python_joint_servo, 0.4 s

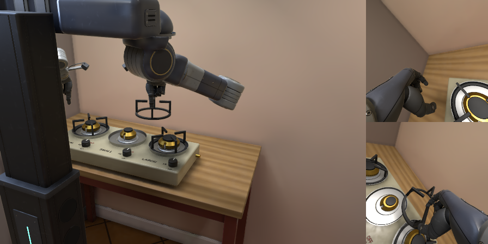R joints 30 66 -84 109 40 -81 52, 462 -22 258, -1 -1 -100, 92 38 -1, 29, tips 15 17 124, 16 78 126, 7 45 63, -10 42 56, -22 42 51. L joints 83 82 -104 112 40 -70 81, 441 400 220, 0 0 -100, -77 -64 0, 31, tips 15 -15 125, 15 -78 125, 6 -44 74, -10 -41 66, -22 -39 59. Torso joints 695. Base. Camera -564 -544 637, 87 32 -37, 36 -93 3
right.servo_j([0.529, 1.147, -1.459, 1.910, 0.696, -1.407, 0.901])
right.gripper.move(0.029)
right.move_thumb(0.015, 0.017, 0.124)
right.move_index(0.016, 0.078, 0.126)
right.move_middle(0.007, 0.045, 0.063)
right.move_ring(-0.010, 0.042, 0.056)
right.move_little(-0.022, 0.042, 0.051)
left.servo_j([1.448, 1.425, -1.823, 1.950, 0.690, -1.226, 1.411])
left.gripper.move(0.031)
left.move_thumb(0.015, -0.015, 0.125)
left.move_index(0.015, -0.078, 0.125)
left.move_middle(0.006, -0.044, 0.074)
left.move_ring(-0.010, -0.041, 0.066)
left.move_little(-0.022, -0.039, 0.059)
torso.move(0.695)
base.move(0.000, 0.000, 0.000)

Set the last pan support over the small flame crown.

right.servo_j([0.379, 1.110, -1.510, 1.916, 0.675, -1.336, 0.840])
right.gripper.move(0.014)
right.move_thumb(0.018, 0.048, 0.115)
right.move_index(0.019, 0.046, 0.118)
right.move_ring(-0.011, 0.042, 0.056)
right.move_little(-0.021, 0.041, 0.051)
left.servo_j([1.447, 1.424, -1.823, 1.951, 0.688, -1.227, 1.412])
left.move_index(0.016, -0.079, 0.125)
left.move_ring(-0.010, -0.040, 0.066)
left.move_little(-0.021, -0.040, 0.058)
